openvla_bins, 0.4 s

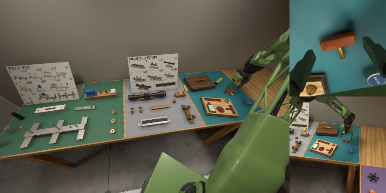R 758 -71 889, -1 65 76, 100 -5 5, 92. Base. Camera 680, 0 -65 -76

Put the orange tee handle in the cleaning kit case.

130 131 134 128 128 128 227 128 128 128
